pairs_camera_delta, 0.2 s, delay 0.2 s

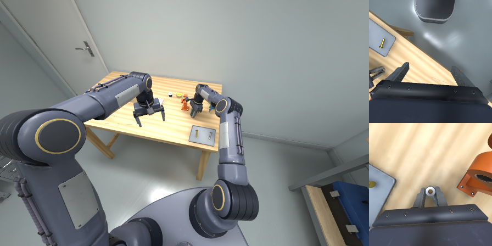R 61 -60 951, -24 70 67, -37 -70 61, 25. L -167 -9 634, 0 65 76, -94 26 -23, 110. Camera 697, 0 -65 -76

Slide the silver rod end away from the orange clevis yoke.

R: position x=-6 y=-5 z=-11 rotation rx=+0.2 ry=+6.9 rz=+8.0 grip=-25 | L: position x=+0 y=+0 z=+0 rotation rx=+0.1 ry=+0.0 rz=+0.0
